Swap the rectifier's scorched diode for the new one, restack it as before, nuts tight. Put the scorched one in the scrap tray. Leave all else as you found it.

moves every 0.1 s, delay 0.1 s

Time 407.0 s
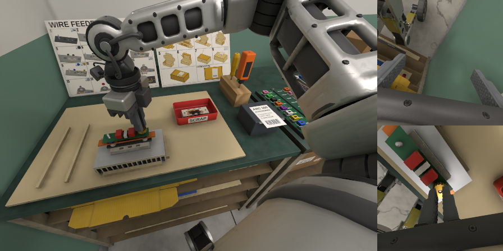C544 R465566322500600500511500599010e535499332 L420538180500600500414500449110e421473251 E470545

R500500500500439500500
R500500500500439500500
R500500500500439500500
R500500500500439500500e501507502
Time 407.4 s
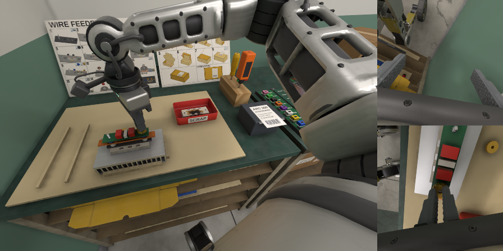C544 R465566323500600500422500562010e536504333 L420538180500600500414500449110e421473251 E470545

R500500500500439500500
R500500500500439500500
R500500500500439500500
R500501500500439500500e500504501
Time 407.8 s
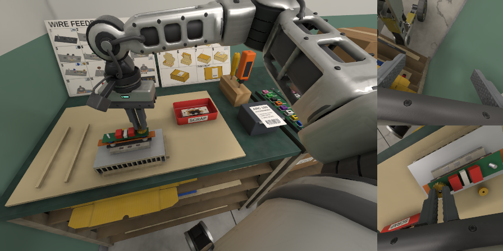C544 R465566322500600500401500489010e536507334 L420538180500600500414500449110e421473251 E470545

R500500500500439500500
R500500500500439500500
R500500500500439500500
R500501500500443500500
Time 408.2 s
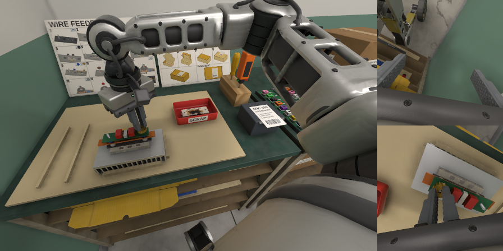C544 R465566322500600500456500410010e536510335 L420538180500600500414500449110e421473251 E470545

R500504500500464500500
R500507500500491500500
R500505500500523500500
R500505500500547499500e499495499
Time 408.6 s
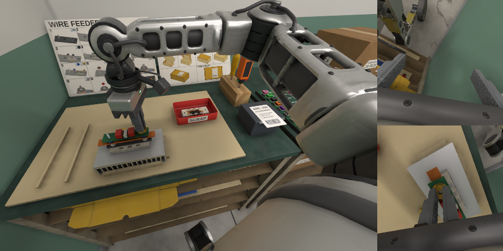C544 R465567323499600500492500400010e536512335 L420538180500600500414500449110e421473252 E470545

R500505500500559499500e499491498
R500505500500562500500
R500505500500563500500
R500505500500563500500
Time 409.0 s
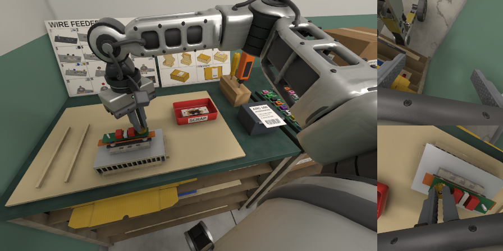C544 R465566323500600500428500430009e536509335 L420538180500600500414500449110e421473252 E470545

R500505500500562500500
R500505500500562500500e499493498
R499505500500563500500e500492498
R499505500500563500500e499493498
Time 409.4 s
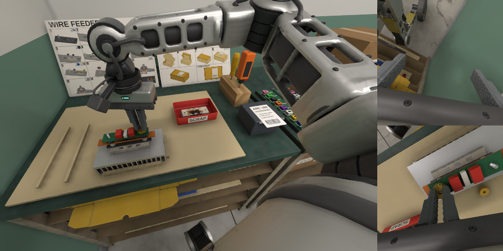C544 R465566323500600500401500513009e536506334 L420538180500600500414500449110e421473252 E470545

R499505500500562500500e499493498
R500505500500562500500e499493498
R500505500500562500500e499492497
R500505500500563500500e499492497
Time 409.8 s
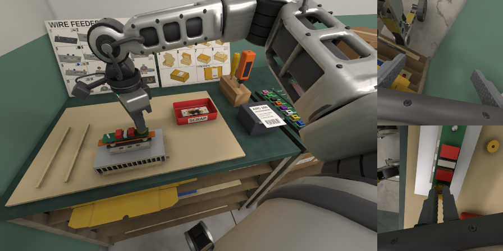C544 R465567323500600500458500591010e535502333 L420538180500600500414500449110e421473252 E470545

R500505501500563500500e498492497
R500505501500562500500e498492497
R500505501500562500500e498491496
R500505501500563500500
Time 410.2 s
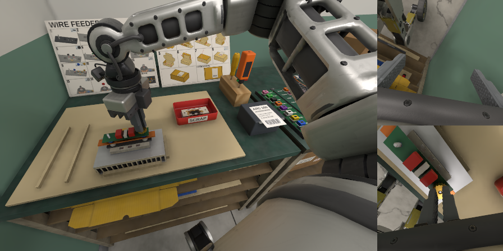C544 R465567323500600500544500590009e535498331 L420538180500600500414500449110e421473252 E470545

R500505501500563500500
R500505501500562500500
R500505501500562500500
R500505501500563500500e496487493
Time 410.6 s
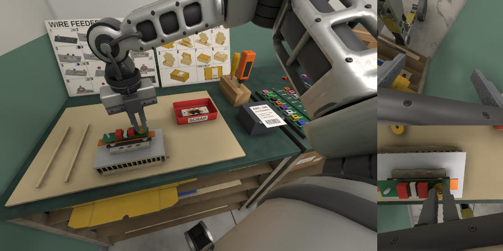C544 R465566323500600500595500532010e534495330 L420538180500600500414500449110e421473252 E470545

R500505501500563500500e495485492
R500505501500563500500
R500505500500562500500
R500505500500558500500
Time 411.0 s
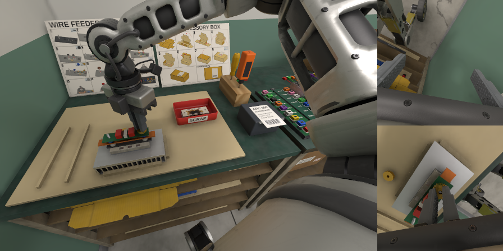C544 R464567323500600500577500436010e532488326 L420538180500600500414500449110e421473252 E470545

R500502500500538500500
R500498500
hold
R500498500500501500500
